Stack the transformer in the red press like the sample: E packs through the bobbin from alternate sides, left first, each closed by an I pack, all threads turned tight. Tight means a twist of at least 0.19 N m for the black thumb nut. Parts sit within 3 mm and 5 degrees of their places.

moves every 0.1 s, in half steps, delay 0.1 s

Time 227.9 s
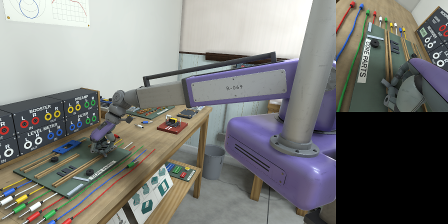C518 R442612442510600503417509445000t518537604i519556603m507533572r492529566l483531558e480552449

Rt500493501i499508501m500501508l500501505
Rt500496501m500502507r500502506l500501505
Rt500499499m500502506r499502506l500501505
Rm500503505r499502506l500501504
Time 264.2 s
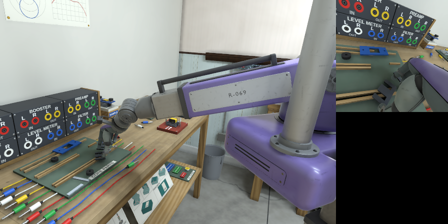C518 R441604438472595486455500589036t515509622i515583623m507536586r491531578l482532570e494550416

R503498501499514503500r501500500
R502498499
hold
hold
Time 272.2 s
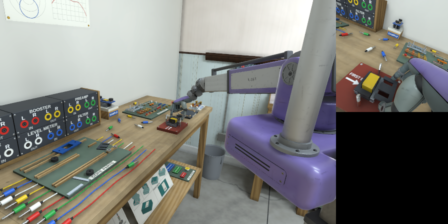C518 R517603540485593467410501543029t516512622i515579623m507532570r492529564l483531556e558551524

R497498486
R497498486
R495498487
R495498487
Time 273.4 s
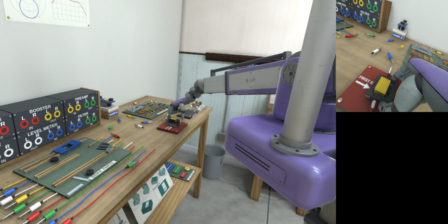C518 R514604533486593467409501543029t516512622i515579623m507532570r492529564l483531556e556552518

R500504494t501508499i501490500r500500499
Rt500503500i500496500
Rt500499500i500499500r499500500
R502498499i500501500r499500500
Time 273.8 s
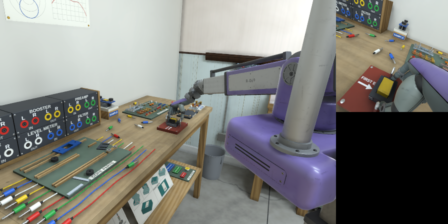C518 R513605531486593467409501542029t516512622i515580623m507532570r492529564l483531556e555552516

Rt500499500r500500499
Rt500499500i500501500r500500499
Rt500497500i500502500
Rt500496500i500503500
R502498499t500498500i500504500m500500504r500500503l500500503
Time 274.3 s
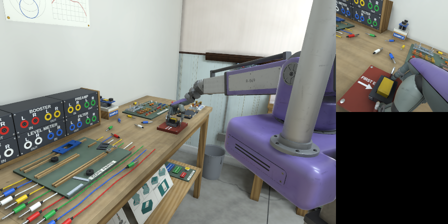C518 R513605531486593467409501542034t516509623i515583623m507532570r492529564l483531556e555552517

Rm500501506l500499504
Rt500501500r500500503
Rr500501502l500500502
Rl500501502
Rt500501500m500501504r500500503l500501504
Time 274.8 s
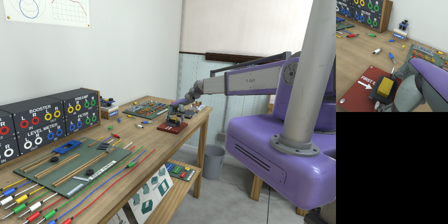C518 R513605532486593467409501542036t516508622i515586623m507533576r492529568l482530560e555552517

Rm499502507r500500503l500501505
Rt499501500m499502508r500501503l500501508
R502494499r500501503
R503486501m500501503r499501503
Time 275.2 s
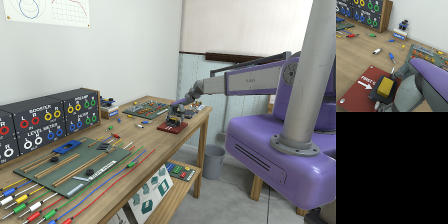C518 R513605532486593467409501542037t515509622i515586623m506535583r492530573l482532567e555552517

R504474505m500501502r499501503
R505464507m500501502r499501503l501501502
R506462504
R505462502
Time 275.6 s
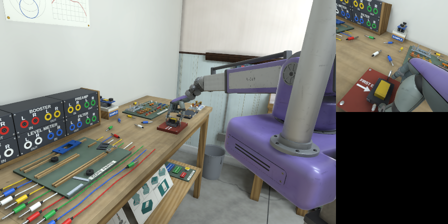C518 R514600533486593467409501542037t515509622i515586623m506536586r491531577l482532570e556549517

R503470501
R502482499
hold
hold
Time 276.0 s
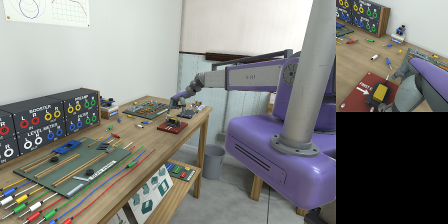C518 R514595533486593467409501542037t515509622i515586623m506536586r491532578l482532570e556544518

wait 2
Rt500497500i500504499
Rt500491500i500510498
Rt500485500i500514497
Rt500485499i500513496
Rt500490499
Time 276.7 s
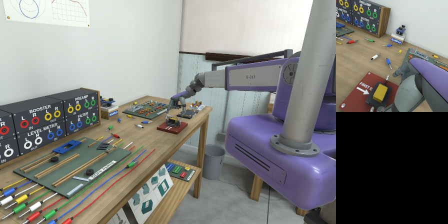C518 R514595533486593467409501542050t515500623i515595621m506536586r491532578l482532570e556544518

hold
Ri501501500
hold
R497494492t500504500i500498501
R490484478t501507500i500494502
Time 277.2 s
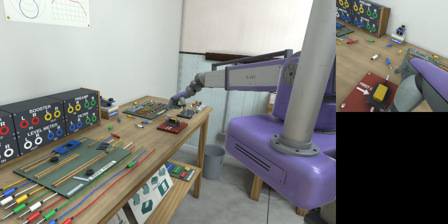C518 R514595533486593467409501542064t515491622i516603619m506536586r491532578l482532570e556544518

R479478454502500499500t500510500i499492502
R465480428505500496500t500510500i500491503
R454486408505500496500t500510495i500491499
R448492398507500495500t500511488i500491494
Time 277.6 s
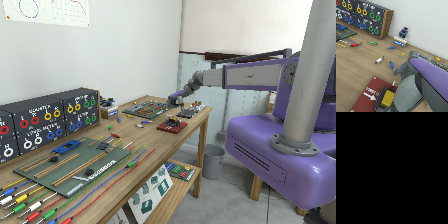C518 R510592525487594468410502543049t515501622i515595621m506536586r491532578l482532570e552541509

R447496396508500497500t500509487i500491488
R447498396506500498500t501509490i501491486
R448498398505500496500t501509494i501490490
R447498396505500496500t501510495i501490495
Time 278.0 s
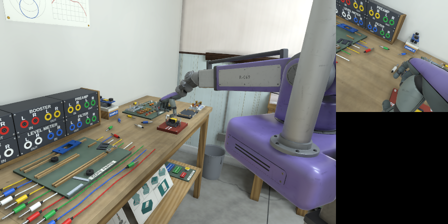C518 R499592505489596472410502543030t516514609i516582610m506536586r491532578l482532570e543539489

R449498395507500495500t501510497i501490498
R449498395505500496500t501510498i501491499
R447498396506500498500t501509500i501495500
R449498400506500498500i501495500
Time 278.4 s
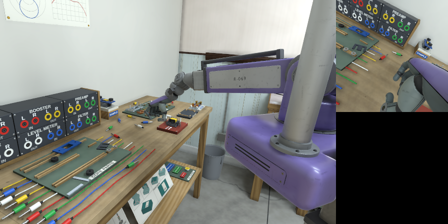C518 R488592485493597476410504543011t517527604i517570605m506536586r491532578l482532570e533537469

R447498396505498496500t500501500i500495500
R450498397505498496500t500498499i500496499
R448498398505500496500t500500499
R448498398506500498500t500498499i500498499
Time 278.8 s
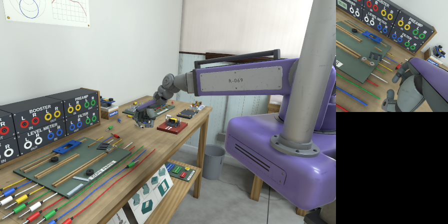C518 R477592465496598480410505542004t517531604i518564605m506536586r491532578l482532570e524536451

R448496398506500498500t500503498i501494497m500499498r500499498l501500499
R449498395505498496500t500501500i500499500m500500501r500499500l500500501
R448498398505500496500t500503500i500498499m500500501l501500500
R448498398505500496500t500500501i499503501r500500501l501500501
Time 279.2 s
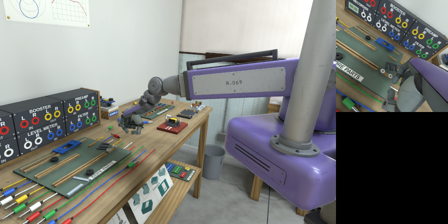C518 R466591445499599485410506543001t517532603i519560603m506536585r491531577l482532570e515535433

R448498398505500496500t500500501
R449498395505498496500
R448498398505498496500
R448498398506498498500
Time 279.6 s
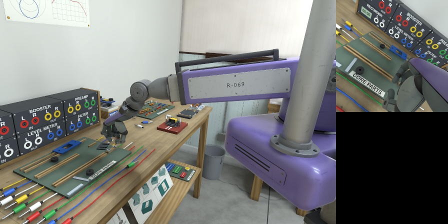C518 R455592425503599489410507543001t517533604i518563604m506536587r491531579l482532570e504535416

R448498398506500498500
R448502398505500496500
R449508401505500496500
R456524414505498496500
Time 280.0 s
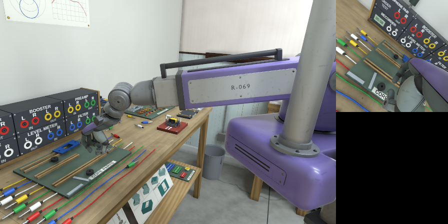C518 R443592405505600493410508543001t517533604i518563604m506536587r491531579l482532570e492535398

R466540431503498497500
R477556453
R485560471500500500500
R495556487
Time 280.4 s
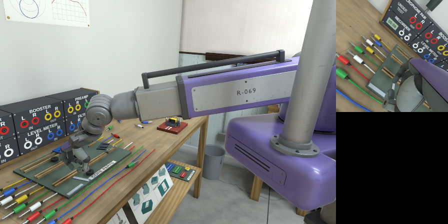C518 R435599391508600496410509543001t517533604i518563604m506536587r491531579l482532570e483541385

R499542496
R502522499500500500500
hold
R503498501
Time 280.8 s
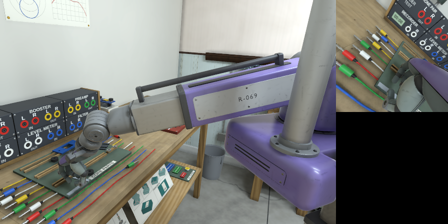C518 R434608389508600496410509543001t517533604i518563604m506536587r491531579l482532570e482549384

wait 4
R501498502
hold
hold
hold
R503512503
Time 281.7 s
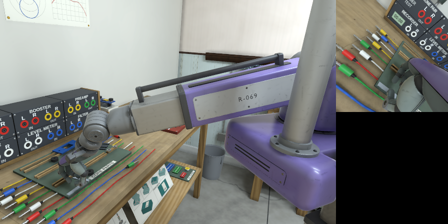C518 R434608389508600496410509543001t517533604i518563604m506536587r491531579l482532570e482548384

R504526505
R504530505500498500500
R501524504
R501514502
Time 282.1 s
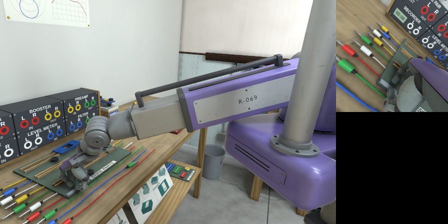C518 R435613390508600496410509542001t517533604i518563604m506536587r491531579l482532570e482552384

hold
hold
Rt500503500i500498501
Rt500505500i500496501
Ri500496500
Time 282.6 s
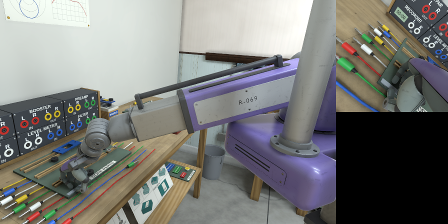C518 R434614390508600496410509542000t517534604i518562604m506536587r491531579l482532570e481553385

Rt500503500i501496500
Rt500502500i501496499
Rt500502500i501496499
Rt500498500i499500500
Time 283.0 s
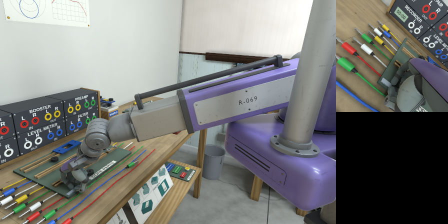C518 R435614390508600496410509542000t517538604i519557603m506536587r491531579l482532570e481554385

Rt500500498i500498499m500500498r500500498l501500499
Rt500502498i500497499m500498496r500499496l501499496
Ri501497498m500498496r500499496l502499496
R503494501t501503499i501496499m500498496r500499496l502499496
R503484501t501504498i501496498m500498496r500499496l501499496
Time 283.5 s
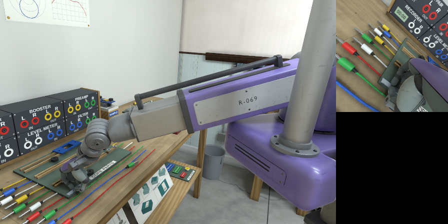C518 R435614390508600496410509542000t517538603i520556603m506534583r491530575l483531566e481554384

R502476499m500499496r500499496l501499496
R502472499t500505498m500499496r500499496l501500497
R500472500m501499496r500499496
R501472502m501499496r500499496l500501498
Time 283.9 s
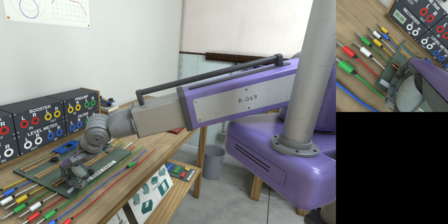C518 R435610390508600496410509542000t518538604i520555603m506533578r492529571l484530562e482551384

R501478502
Rm500500497r500500497l500501499
hold
hold
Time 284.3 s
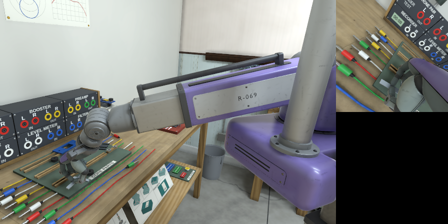C518 R435607390508600496410509542000t517538605i520555603m507532574r492529568l483531559e482547384

R501474504t501505497i500497499r500500497
R502448512498496501500
R505428537496486501500
R509428567492472503500
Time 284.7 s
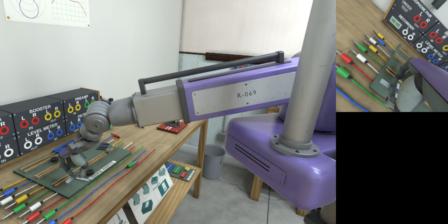C518 R435600391508600496409509540000t518538605i519556603m507532573r492529567l483531559e482543385

R511448596491460503500
R511472613488454502500
R510490622486450503500
R510496622485448501500
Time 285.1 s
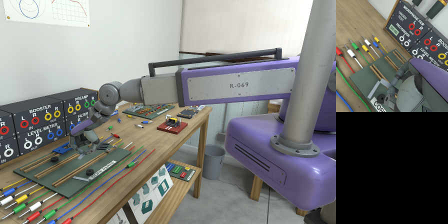C518 R437592410508599491401509514000t518538605i519556603m507532573r492529567l483531559e486535406

R510502622487448500500
R510508616487450498500
R508522599489458498500
R507538578493468498500
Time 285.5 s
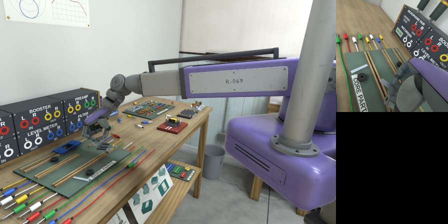C518 R440593433512598485403509479000t518538605i519556603m507532573r492529567l483531559e483537437

R506556545497480499500
R505568519
R502562506
R503550501500500500500
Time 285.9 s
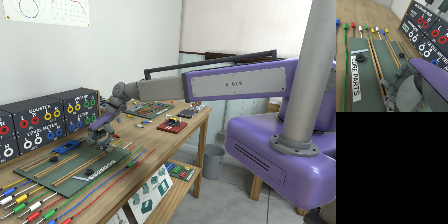C518 R441605441515598484406509467000t518538605i519556603m507532573r492529567l483531559e480546451

R502534499
R502526499t500504497i500498499
R502512499t500501499i500499500r500500499
Rt500499500i500501500r500500501l499500500
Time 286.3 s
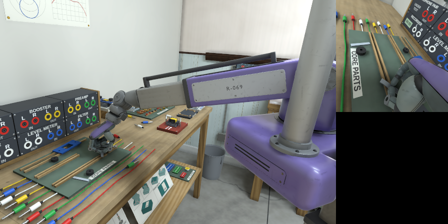C518 R440612441515598484406509467000t518538604i519556604m507532573r492529567l483531559e480553451

Rr499500500l500500499
Rt500498500i500501500r500500499l501500500
Rt500496500i499504501m500500504r500500503l500500502
R502498499t500493501i499507501m499502507r500501507l500499506
Rt500495501l500500505
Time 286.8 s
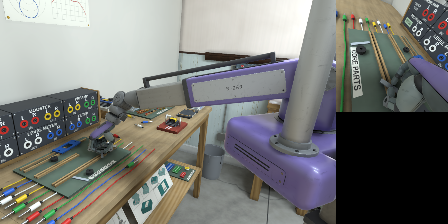C518 R441612441515598484406509467000t518535604i519559604m507532575r492529569l482531559e480554451

Rt500498500m500501503r500502507l500501509
Rt500500499m500501503
Rm500501503l500501502
Rm500501503l500501502
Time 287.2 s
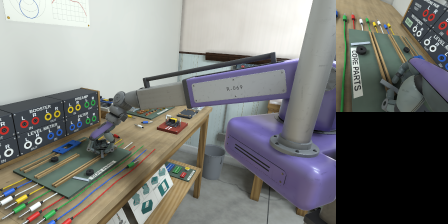C518 R441612441515598484406509467002t518531604i518564605m507534582r492531577l482532568e480554451

Rm500501503l500501502
Rm500501503r500501501
Rm500501503
Rl500500501
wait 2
R502484499
R502470499
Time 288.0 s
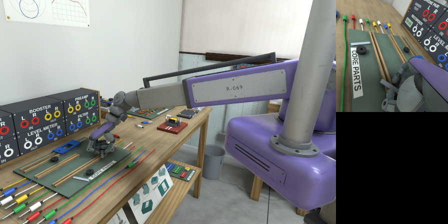C518 R441612441515598484406509467003t518531604i518564605m507536586r492532579l482532570e480554451

R502464499
R502468499
R500480500
R502490499
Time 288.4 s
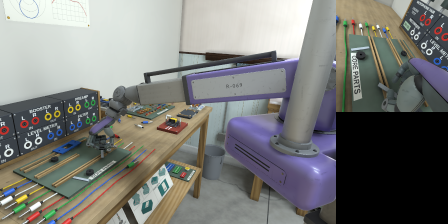C518 R441606441515598484406509467003t518531604i518564605m507536586r492532579l482532570e480549451

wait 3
Rt500499501i500502502
Rt500493507i498510510
Rt502482514i497524515
Rt499468516i498531511
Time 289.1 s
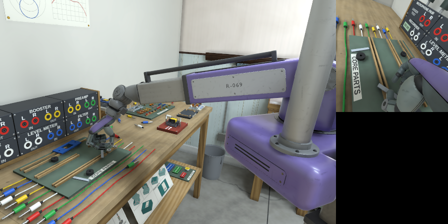C518 R441605441515598484406509467007t518530606i518567609m507536586r492532579l482532570e480548451

Rt499471511i500526504
Rt497478504i500514500
Rt498488500i500507499
hold
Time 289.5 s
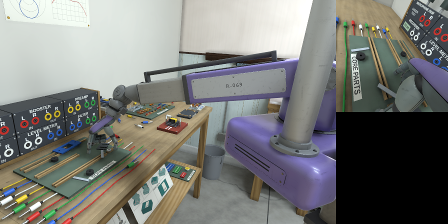C518 R441605441515598484406509467057t517495623i516600620m507536586r492532579l482532570e480548451

Rt499498499
R503496501500508500500t499503500i500497501
R503494501503522501500t500507500i500493502
R503492501506540504500t500509500i500490503
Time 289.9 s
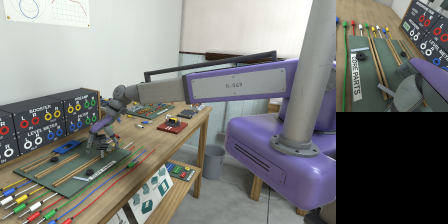C518 R441605441515598484406509468063t515491622i516602619m507536586r492532579l482532570e480548450

R504494499506554506500t500510500i500490502
R504494499508562505500t499511500i499491502
R504496499508564504500t500505500i500501500
R504498499510564503500t500514499i500488501m500500499r500499497l500500499
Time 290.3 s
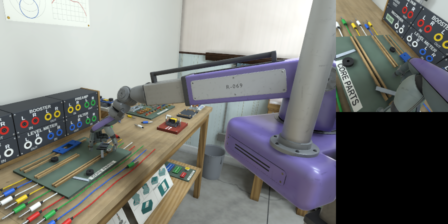C518 R441604441507598484400507501044t515503622i515590622m507536586r492532579l482532570e487547442

R504498499510564503500t500498500i500499500m500500501r500500499l500500501
R503498497511564500500t500499500i500497500l500500501
R501498497511566500500t500498500i500499500
R502498499510564498500t500502500i500499500
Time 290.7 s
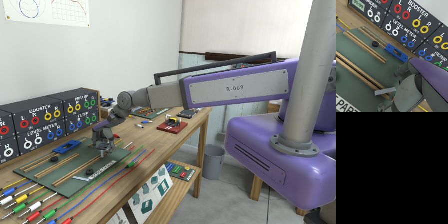C518 R441604441500599488410505543038t515507622i515586622m507536587r492532578l482532570e490547430

R502498499510564498500
R500498500509566497500t500501500
R499498498511564494500
R500496500509558495500
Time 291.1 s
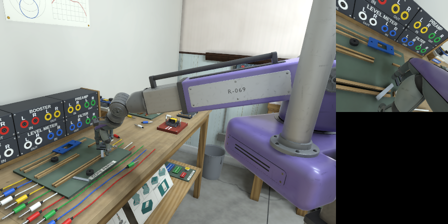C518 R441604441497600495437502578036t515509622i515585622m507536587r492532578l482532571e486547418

R500496500507546495500
R501498502505532496500
hold
hold
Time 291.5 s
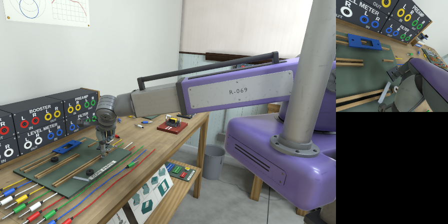C518 R440604441499600500465500594036t515510622i515585622m507536587r492532578l482532571e478547412

R502498499500500500500
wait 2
R503510501
R503522503500502500500
R503528503500504500500
